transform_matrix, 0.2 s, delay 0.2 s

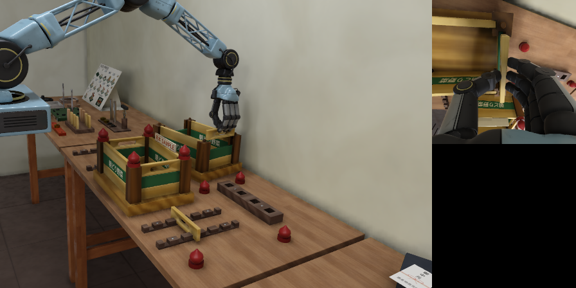R 887 12 220, -6 -12 -99, 18 -98 11, 7, tips 0 -17 175, 30 13 178, 0 13 178, -30 14 178. Base. Camera -96 -1284 648, 57 77 -30, 82 -57 7
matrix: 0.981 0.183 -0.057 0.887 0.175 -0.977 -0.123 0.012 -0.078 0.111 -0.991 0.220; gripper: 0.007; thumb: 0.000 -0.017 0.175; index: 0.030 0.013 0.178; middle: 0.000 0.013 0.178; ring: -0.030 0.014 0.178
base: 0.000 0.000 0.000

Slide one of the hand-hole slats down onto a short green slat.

matrix: 0.984 0.173 -0.049 0.890 0.167 -0.980 -0.109 0.013 -0.067 0.099 -0.993 0.207; gripper: 0.000; thumb: 0.000 0.005 0.164; index: 0.030 0.000 0.173; middle: 0.000 0.002 0.173; ring: -0.030 0.000 0.173
